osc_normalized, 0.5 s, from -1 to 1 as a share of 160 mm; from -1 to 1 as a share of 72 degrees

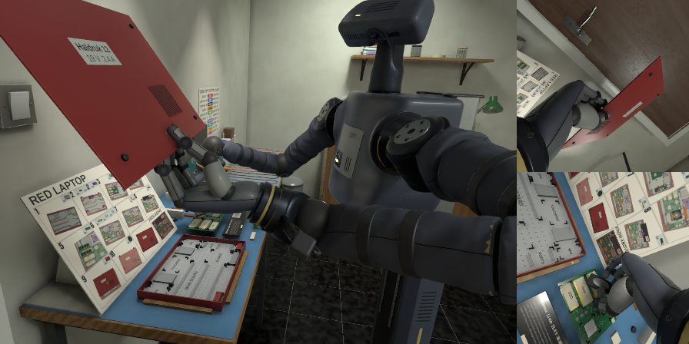R 504 -287 77, -19 -8 -98, 91 35 -20, 12, tips 17 28 107, 17 64 109, 6 45 62, -10 43 56, -22 42 50. L 482 321 443, 49 -14 86, -86 3 50, 0, tips 16 -41 124, 23 -53 125, 4 -51 125, -11 -49 118, -28 -53 108. Base. Camera 416 723 522, -11 -95 -29, -99 10 4

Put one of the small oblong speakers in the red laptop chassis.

[0.042, 0.393, -0.074, -0.022, 0.032, 0.443, 1.00, 0.000, 0.000, 0.000, 0.000, 0.000, 0.000, 0.000, 0.000, 0.000, 0.000, 0.000, 0.000, 0.000, 0.000, 0.000, 0.000, 0.000, 0.000, 0.000, 0.000, 0.000, 1.00, 0.000, 0.000, 0.000, -0.001, 0.019, -0.010, 0.001, 0.000, 0.000, 0.000, 0.000, 0.000, 0.000, 0.000, 0.000, 0.000, 0.000, 0.000]
